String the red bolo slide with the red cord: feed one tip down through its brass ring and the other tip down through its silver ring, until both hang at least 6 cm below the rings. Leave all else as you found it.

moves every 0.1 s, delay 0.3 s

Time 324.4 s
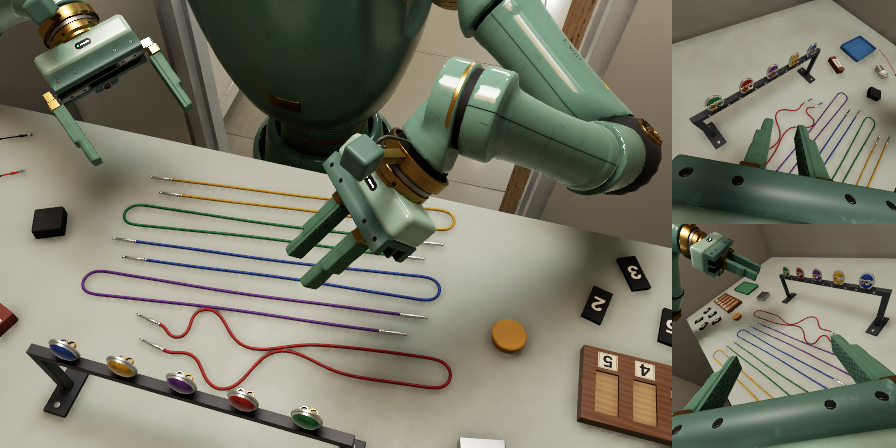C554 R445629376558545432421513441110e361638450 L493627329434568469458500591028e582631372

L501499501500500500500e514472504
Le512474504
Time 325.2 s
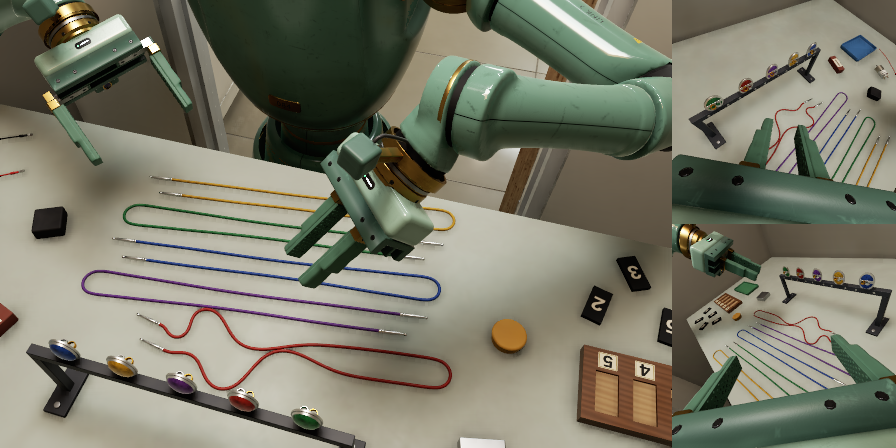C554 R445629376558545432421513440110e361638450 L493627329434568469457500590028e591611375

Le502482503
L501500500
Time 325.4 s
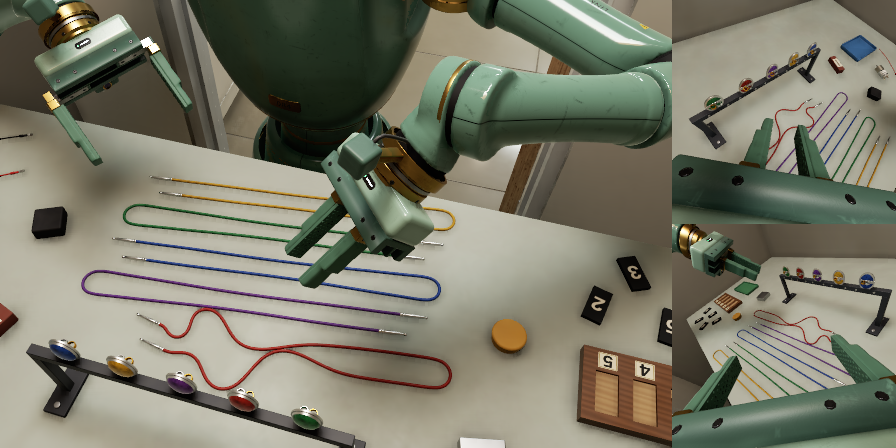C554 R445629376558545432421513441110e361638450 L493627329434568468457500590028e592609375

hold
hold
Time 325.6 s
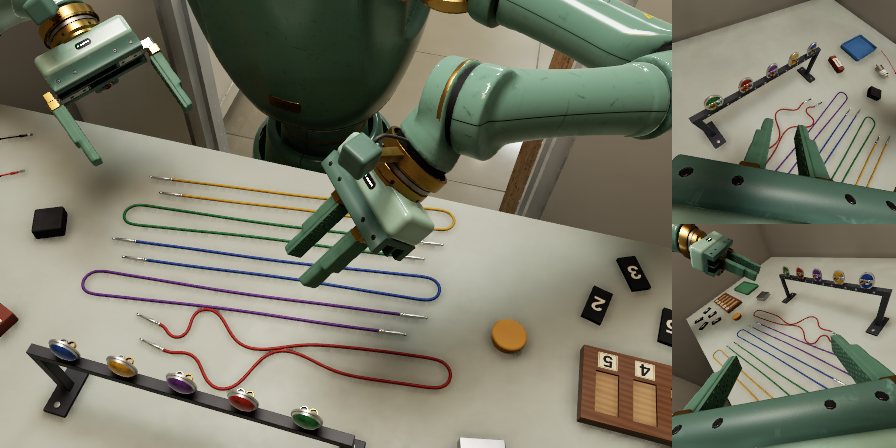C554 R445629376558545432421513441110e361639450 L493627329434568469457500590028e593606376

R500500500 L500499501500500499500
hold
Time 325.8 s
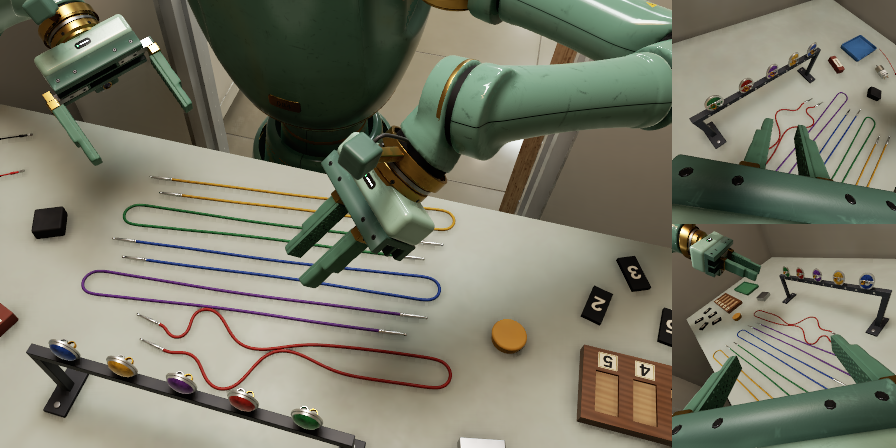C554 R445628376558545432421513440110e361638450 L493627329433568469457500590028e593603376

L499499501
L496503499500499500500
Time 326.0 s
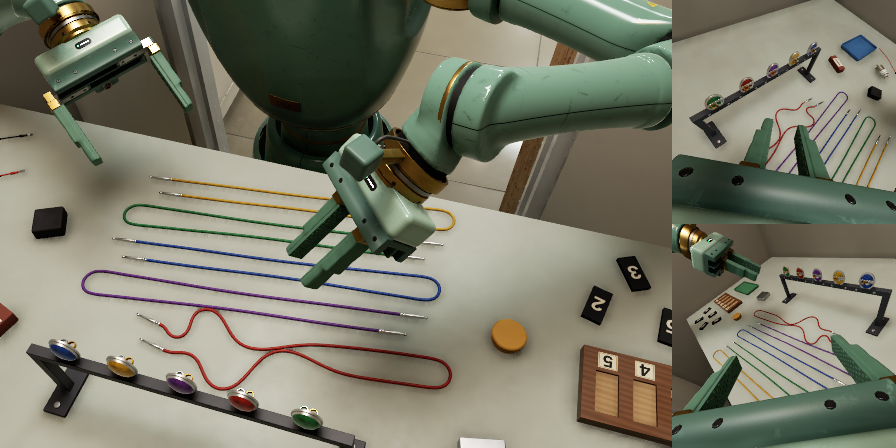C554 R445629376558545432421513441110e361638450 L493627328433568469457500590028e593603376

L492508497500498500500
L484517494500496500500e488500489
